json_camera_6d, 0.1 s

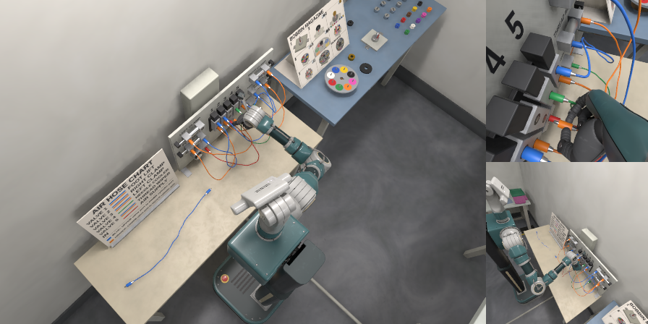R -33 -177 1731, -68 29 67, 57 -36 73, 1, tips 18 35 106, 19 57 107, 7 45 63, -10 44 56, -22 42 50. Base. Camera 1702, 4 -39 -92
{"arm": {"position": [-0.033, -0.177, 1.731], "rotation": [-0.459, -0.885, -0.081, 0.572, -0.364, 0.735], "gripper": 0.001, "thumb": [0.018, 0.035, 0.106], "index": [0.019, 0.057, 0.107], "middle": [0.007, 0.045, 0.063], "ring": [-0.010, 0.044, 0.056], "little": [-0.022, 0.042, 0.050]}, "base": [0.000, 0.000, 0.000]}

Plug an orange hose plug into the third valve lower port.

{"arm": {"position": [-0.037, -0.181, 1.733], "rotation": [-0.456, -0.886, -0.082, 0.579, -0.365, 0.729], "gripper": 0.000, "thumb": [0.020, 0.049, 0.098], "index": [0.021, 0.043, 0.099], "middle": [0.007, 0.044, 0.063], "ring": [-0.010, 0.044, 0.055], "little": [-0.021, 0.041, 0.051]}, "base": [0.000, 0.000, 0.000]}
